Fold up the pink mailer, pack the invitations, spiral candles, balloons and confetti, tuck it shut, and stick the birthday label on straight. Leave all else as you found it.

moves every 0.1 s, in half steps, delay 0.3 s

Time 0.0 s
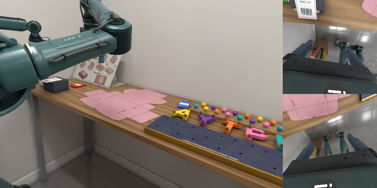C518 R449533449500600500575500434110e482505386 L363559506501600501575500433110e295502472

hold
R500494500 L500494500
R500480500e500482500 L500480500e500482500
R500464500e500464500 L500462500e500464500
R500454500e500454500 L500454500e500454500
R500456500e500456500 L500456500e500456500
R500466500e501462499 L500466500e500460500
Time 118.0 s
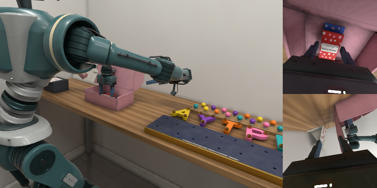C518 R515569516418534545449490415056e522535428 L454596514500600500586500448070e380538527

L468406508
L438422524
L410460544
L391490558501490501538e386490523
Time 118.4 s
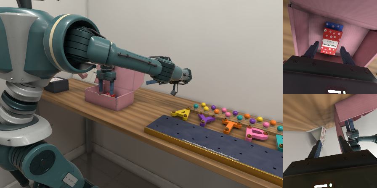C518 R515569516418534545449490415056e522535428 L453587514500600500585500448070e379534528

L382500561501474501500e377490515
L382500561503458503500
L384500563503448503500
R500500500 L385500564506444503500
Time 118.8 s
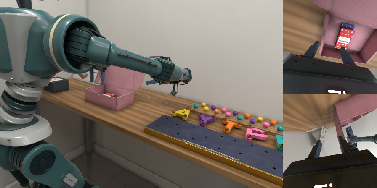C518 R515569516418534545449490415056e522535428 L436576521501600501587500450075e362529533

L384500563506444503500
L385502564506444503500
L385502567504444501500
L387504566504446501500e416480463
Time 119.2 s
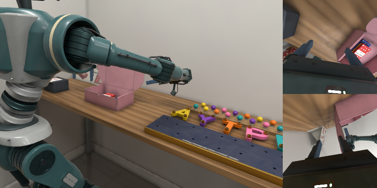C518 R515569516418534545449490415056e522535428 L411576535499600503599501483108e337528532

L385506567506446503500e422478460
L387506568506444503500e434482461
L388506567506444503500e444488463
L388504567506444503500e454486467
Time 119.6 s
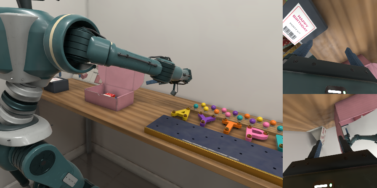C518 R515569516418534545449490415056e522535428 L387577548497600505597502523108e316525525

L387506566506444503500
L399504558504452501500
L422504547504466501500
L451502531501480501500
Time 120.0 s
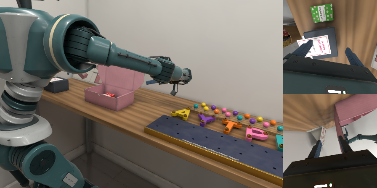C518 R515569516418534545449490415056e522535428 L363578562493599507580501561108e304522517

L479500513501492501500
L496500501
hold
L500500500500500500500
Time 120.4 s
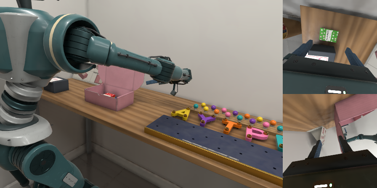C518 R515569516418534545449490415056e522535428 L346579572491599507560500580108e300520514

L496516501500498500500
L487546502500496500500
L484576502500496500500
L484594502500496500500
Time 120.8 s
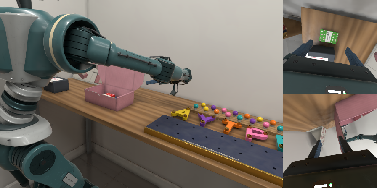C518 R515569516418534545449490415056e522535428 L345579572490599507560500580108e300520513

L489590500500496500500
L494566500
L500536500500500500461
hold
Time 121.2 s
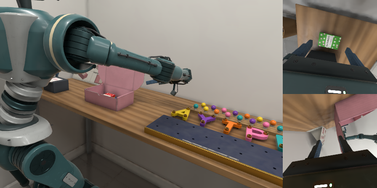C518 R515569516418534545449490415056e522535428 L343593573490599507558500582108e300523513

L500502500
hold
hold
hold
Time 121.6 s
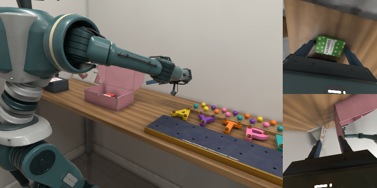C518 R515569516418534545449490415056e522535428 L342602573490599506557501582099e301526514

L501486501
L503462503
L503432506
L504412507
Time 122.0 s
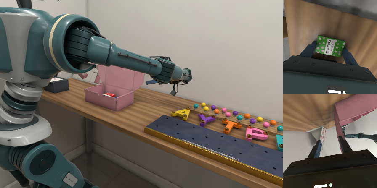C518 R515569516418534545449490415056e522535428 L342602573490599506557500582083e301526514

L504410507
L503428506500500500500
L501456504
L501482501
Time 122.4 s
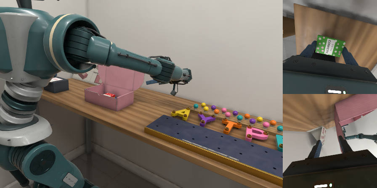C518 R515569516418534545449490415056e522535428 L342589574490599507557500582083e300523514

hold
L500500500
hold
L515494490500504500500
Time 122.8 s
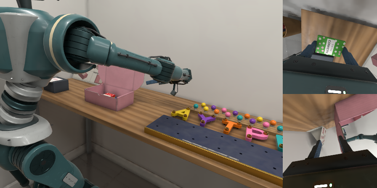C518 R515569516418534545449490415056e522535428 L343579575490599507557500582083e300521514

L543484472500512500500e504494504
L573480454500524500500e512494511
L595486442500536500500e517498517
L608496437500544500500
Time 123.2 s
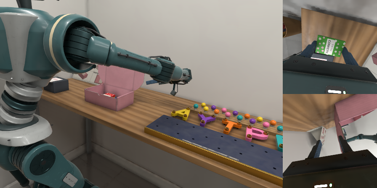C518 R515569516418534545449490415056e522535428 L345578573490599507559500581083e300521514

L612498436499548499500
L611500435499548499500
L611500435499548499500
L611500435499548499500
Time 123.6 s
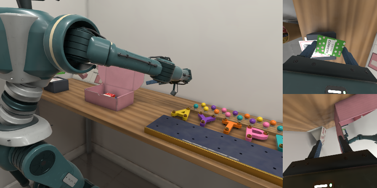C518 R515569516418534545449490415056e522535428 L365576561492599510578500562083e304521517

L612500436499548499500
L611500435500548500500e588510538
L611500435500548500500e593508534
L612500436499548499500e598510528
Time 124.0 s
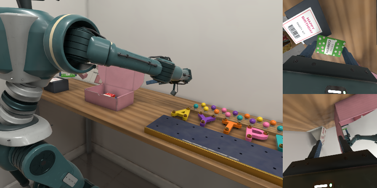C518 R515569516418534545449490415056e522535428 L389575547496599512595500531083e315525525

L615500439499548499500e606510522
L615500442500548497500e608508515
L615502442501546499500e613506507
L615502442500546500500e613504498
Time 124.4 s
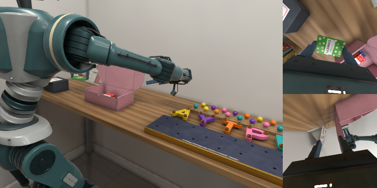C518 R515569516418534545449490415056e522534428 L413576534500599512600500496083e335527532

L616500440499548499500e614504488
L608516446499540499500e602508481
L593544456500524497500e589520474
L565564473501510499500e559528476
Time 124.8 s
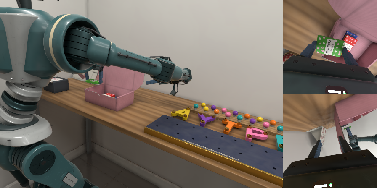C518 R515569516418534545449490415056e522535428 L437576522504599511593501463083e359528534

L531570491
L509558503
L499538504499500499500
L499520501
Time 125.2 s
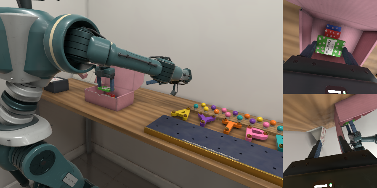C518 R515569516418534545449490415056e522535428 L454585514506599511586501448083e378532529

L499508501
hold
hold
L499500501500500500514
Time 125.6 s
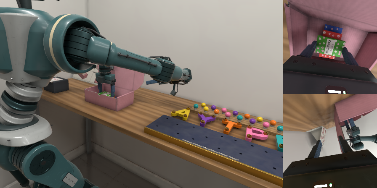C518 R515569516418534545449490415056e522535428 L455592514506599510585500448083e379536528

hold
L500500500
hold
L500496500
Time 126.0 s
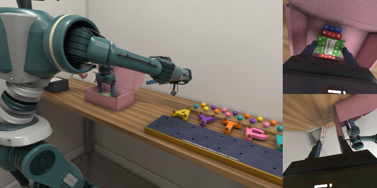C518 R515569516418534545449490415056e522535428 L454592514506599510585500448089e378536528

L500474500
L496446501
L476430507
L451430514500500500460
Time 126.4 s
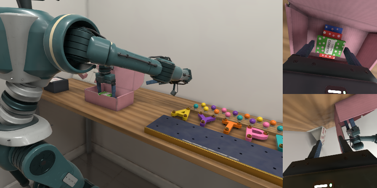C518 R515569516418534545449490415056e522535428 L454592514506599510585500448097e378536528

L424452521501500499460
L408478526501500499460e407486521
L415494521e414490514
L437498517501500501500e438492507
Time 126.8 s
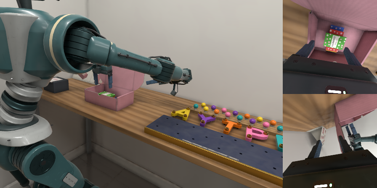C518 R515569516418534545449490415056e522535428 L448578516507599511585500448097e374531531

L468500508
L489502503500500500460
L500502500500500500460
L500500500500500500462
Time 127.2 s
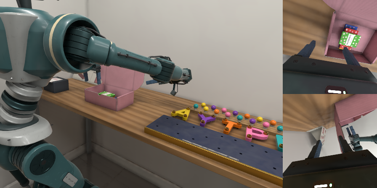C518 R515569516418534545449490415056e522535428 L432576520508599512585500448086e357528534

hold
hold
hold
hold
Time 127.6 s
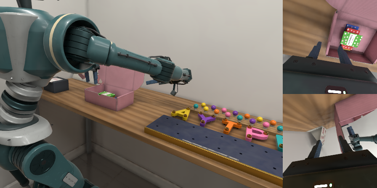C518 R515569516418534545449490415056e522535428 L431576520508599512585500448050e355528534

hold
R475504515501502499500e500514492 L500518503500500500496
R455506526e496524490 L500540506
R464504520501500499500 L499560504
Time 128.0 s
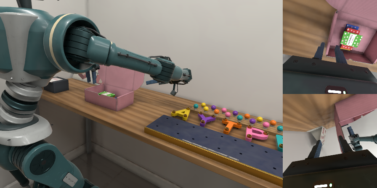C518 R515569516418534545449490415056e522535428 L431576520508599512585500448035e355528534

R487500507 L499568501
L499560499
L499544499
L500522500
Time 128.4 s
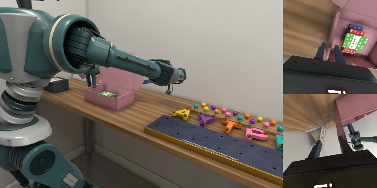C518 R509570520418535546448491415056e521538428 L431585521508599512585500448031e354532533

L500508500
R500500500
L500500500500500500476
hold
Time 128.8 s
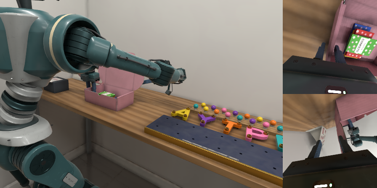C518 R509570519418534546448491415056e521538427 L431593521508599512585500448031e354537532

hold
hold
hold
hold
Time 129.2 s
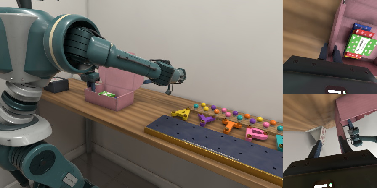C518 R509570519418534546448491415056e521538427 L431593521508599512585500448013e354537532

R497500497 L500500500500500500496
R487498485
R477498472500502500505e512516450
R470496465
R465494467501500501503
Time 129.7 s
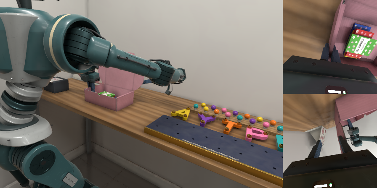C518 R508570519418534546448491415056e521538427 L431593521508599512585500448009e354537532

R459492474
R454494481
R452492492
R449488504500500500494 L503500500500498503500
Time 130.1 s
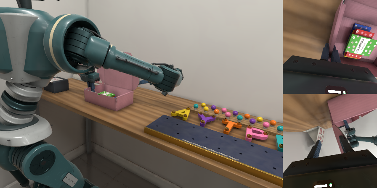C518 R502569512419534547447491415060e524540416 L431593521508599512585499447009e354537532

R448484519
R451480528500500500488
R457476536
R462474539501500501482
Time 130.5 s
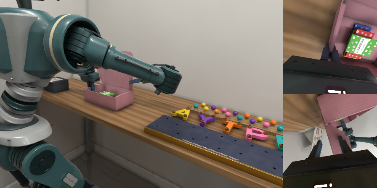C518 R492567511419534547447491415054e525540411 L431593521509599511585499447009e353537532

R474476536
R482480530500500500481
R489490523
R495498514501500501489
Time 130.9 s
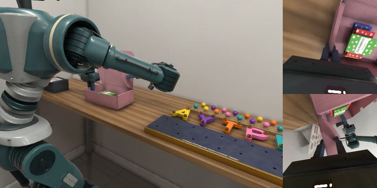C518 R484563518418534547448491415029e524540416 L431593521509599512586499448009e354537532

R497506506
R497510500
hold
L501500499
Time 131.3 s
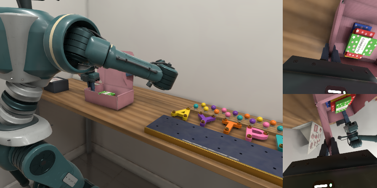C518 R482561521418534546448492415009e523539421 L431593521508599512585499448009e354537532

hold
hold
hold
hold
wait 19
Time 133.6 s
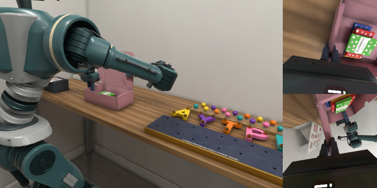C518 R482562521418533546448492415009e523540420 L431593521508599512585500448009e354537532

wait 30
R493504499501502496500
R491504494507502493500e505494486 L503500497500502500515
R490504493511502491500e505496483
R490504493511500491500e504498484 L503496497
L501472501
L499442504500500500540
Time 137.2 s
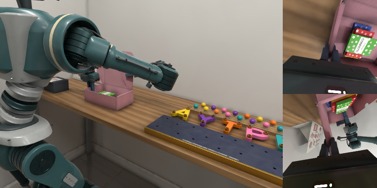C518 R481562520419534548448497415009e523540419 L431593521508599512585499448015e354537532

R500502500 L486418514497500497540
L471414527491500494540e455454509
L450432549486500492540
L432456565483500489540
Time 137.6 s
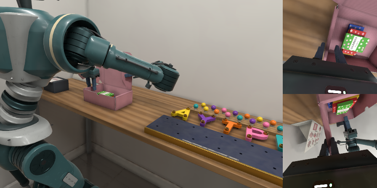C518 R481562519420534549448501414008e524540417 L431585521508599512585499447038e354534533

L423472573481502488540
L428478578483502486500
L451478589483500486500
L479476599483500489500
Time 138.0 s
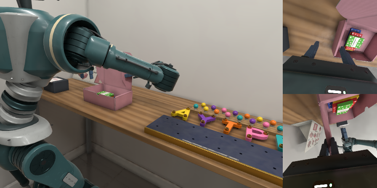C518 R481562519420534549448501414008e524540417 L419572532515599501584488448074e339527533

L513476602483502489500
L541480595484502488500
L566486575489500492500e588492521
L583492550
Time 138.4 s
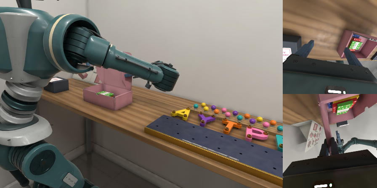C518 R480562519420534549448501414008e524540417 L411567551524596488582473449100e327526530

L578496514
L561502489503500500500
L534502485
L513502493
